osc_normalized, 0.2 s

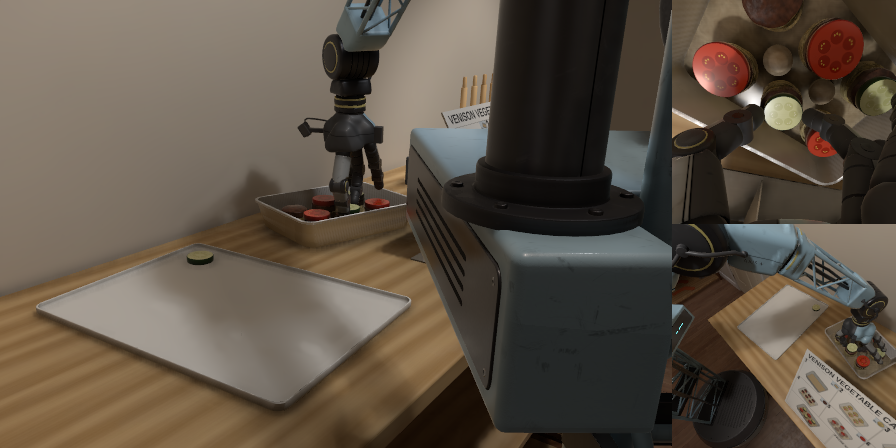R 849 253 66, 5 -2 -100, 94 -34 5, 41, tips 0 -34 176, 30 114 166, 0 30 178, -30 114 165. Camera -340 305 398, 95 -2 -31, -2 -100 2

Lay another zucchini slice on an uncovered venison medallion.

[-0.005, 0.002, 0.010, 0.000, 0.000, 0.000, 0.45, 0.000, 0.000, 0.000, 0.000, 0.000, 0.000, 0.000, 0.000, 0.000, 0.000, 0.000, 0.000]
